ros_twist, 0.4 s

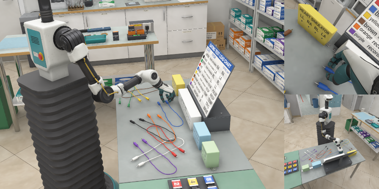R 505 -360 22, 4 7 -100, 87 -49 0, 21, tips 15 29 124, 23 65 126, 6 65 125, -10 40 66, -22 39 60. Base. Camera -852 -1592 969, 61 66 -44, 71 -70 -6

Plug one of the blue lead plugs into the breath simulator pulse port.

twist: {linear: {x: -0.001, y: 0.000, z: -0.013}, angular: {x: 0.00, y: 0.00, z: 0.00}}
gripper: {position: 0.021}
thumb: {thumb_x: 0.000, thumb_y: 0.000, thumb_z: 0.000}
index: {index_x: 0.000, index_y: 0.000, index_z: 0.000}
middle: {middle_x: 0.000, middle_y: 0.000, middle_z: 0.000}
ring: {ring_x: 0.000, ring_y: 0.000, ring_z: 0.000}
little: {little_x: 0.000, little_y: 0.000, little_z: 0.000}
cmd_vel: {linear: {x: 0.000, y: 0.000}, angular: {z: 0.000}}
